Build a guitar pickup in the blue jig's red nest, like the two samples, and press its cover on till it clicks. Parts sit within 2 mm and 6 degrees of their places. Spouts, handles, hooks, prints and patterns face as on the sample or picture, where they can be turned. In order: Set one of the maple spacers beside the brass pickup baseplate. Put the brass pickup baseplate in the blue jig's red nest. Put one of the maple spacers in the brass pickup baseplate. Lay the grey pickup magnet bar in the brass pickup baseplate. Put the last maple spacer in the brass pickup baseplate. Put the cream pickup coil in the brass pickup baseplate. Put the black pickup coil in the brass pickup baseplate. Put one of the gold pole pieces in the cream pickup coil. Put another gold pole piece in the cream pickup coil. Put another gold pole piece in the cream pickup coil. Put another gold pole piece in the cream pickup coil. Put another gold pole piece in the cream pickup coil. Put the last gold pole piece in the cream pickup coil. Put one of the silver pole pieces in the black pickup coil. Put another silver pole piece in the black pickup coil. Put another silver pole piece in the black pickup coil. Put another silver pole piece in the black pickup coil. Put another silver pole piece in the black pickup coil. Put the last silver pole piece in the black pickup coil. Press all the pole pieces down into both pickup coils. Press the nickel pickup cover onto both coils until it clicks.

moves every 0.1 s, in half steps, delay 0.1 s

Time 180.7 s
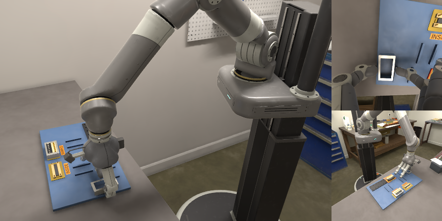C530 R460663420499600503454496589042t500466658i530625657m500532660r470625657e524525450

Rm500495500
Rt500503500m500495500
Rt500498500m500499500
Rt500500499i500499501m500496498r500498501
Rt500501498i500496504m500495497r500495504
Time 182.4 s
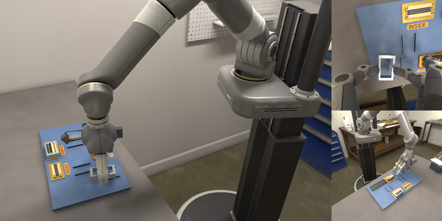C530 R457656429500600504489496599033t500470658i530603672m500526661r470598675e526521453

R479498567500570500500i500495502
R479498567500570500500i500495502
R481498566500568500500
R481498566500568500500i500497501
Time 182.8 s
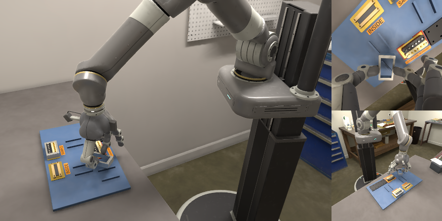C530 R452655444501600503542497591033t500470658i530597675m500526661r470595676e524521454

R481498566500568500500
R480498562502564500500
R482500556502558500500e485508508
R487500542500544502500
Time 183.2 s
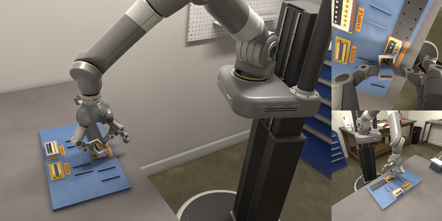C530 R448655458503600502581496559033t500470658i530595676m500526661r470595677e521523456

R493498530500530502500
R495502515500516500500
R499512504
R500514502
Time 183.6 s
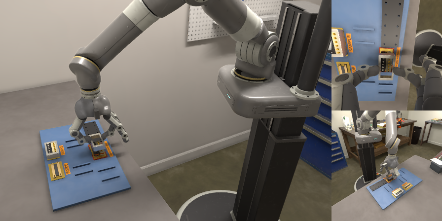C530 R446655464503600501591497541033t500470658i530595676m500526661r470595677e520524456

hold
R500500500
hold
hold
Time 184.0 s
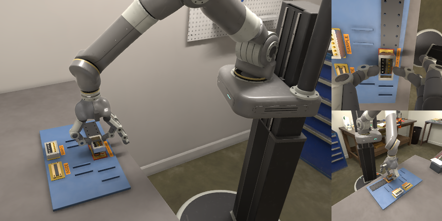C530 R446657464503600501591497541033t500470658i530595676m500526661r470595677e519524456

R500502500
R500504500
R498510500
R500516500
R500512500
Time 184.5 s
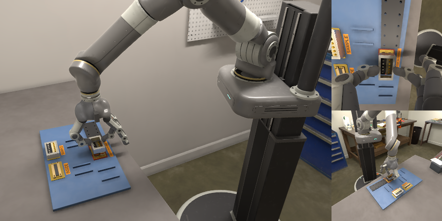C530 R446658464503600501591497541033t500470658i530595676m500526661r470595677e519526456

hold
hold
hold
R502506500t500509496i500503499m500486493r500503498
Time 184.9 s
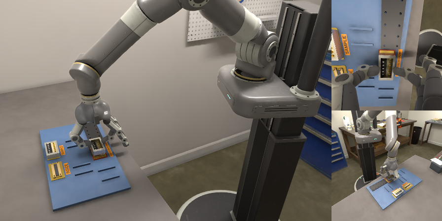C530 R446659464503600501591497541033t500470658i530595676m500526661r470595677e518526456

R502512500t500513494m500480490
R500514500i500501500r500501499
R498512500i500499501m500479490r500499501
R500512500i500498501
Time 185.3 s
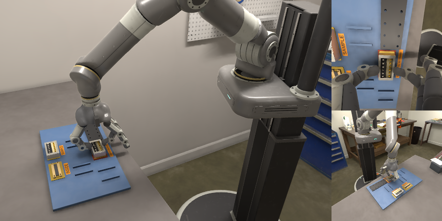C530 R446662464503600501591497541033t500470658i530597675m500526661r470596675e517527456

R500516500
R500522500
R500526500500500498500
R500528500
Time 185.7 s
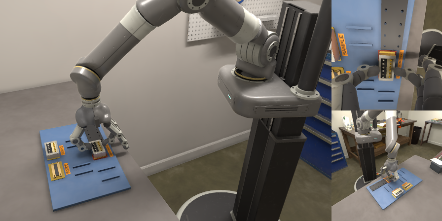C530 R446663463503600501591497541033t500471657i530595676m500527659r470595676e517528456

R500530502
R502530501
R502530501
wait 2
R502514501t500506498m500488497
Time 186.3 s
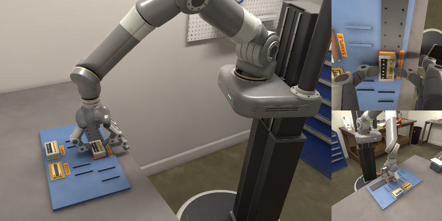C530 R446663463503600501591497541034t500471656i530595676m500528658r470595676e516528456

R502502501t500500501m500499500
R500500502t500499500m500501500
R500500502
R500494500
